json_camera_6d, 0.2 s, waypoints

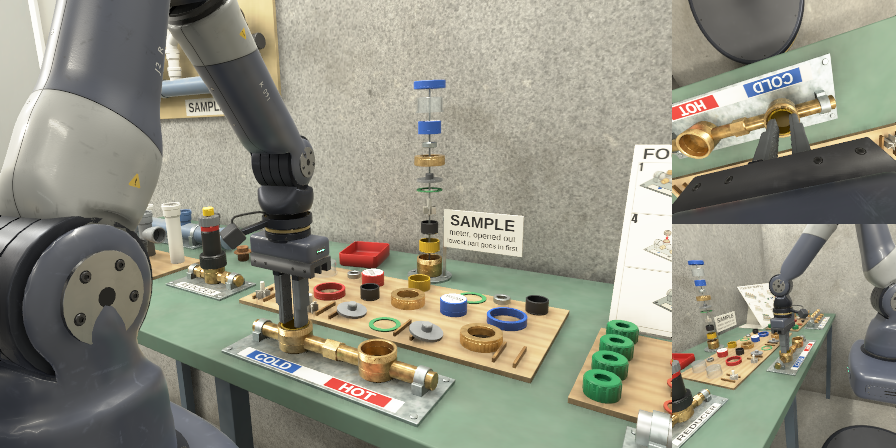R -62 133 699, 4 97 24, -81 -11 58, 18. Base. Camera 340, -4 -97 -23
{"arm": {"position": [-0.062, 0.133, 0.699], "rotation": [-0.585, 0.213, -0.783, -0.810, -0.109, 0.576], "gripper": 0.018}, "base": [0.000, 0.000, 0.000]}

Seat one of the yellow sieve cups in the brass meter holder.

{"arm": {"position": [-0.058, 0.127, 0.700], "rotation": [-0.579, 0.211, -0.788, -0.814, -0.093, 0.573], "gripper": 0.049}, "base": [0.000, -0.001, -0.001]}
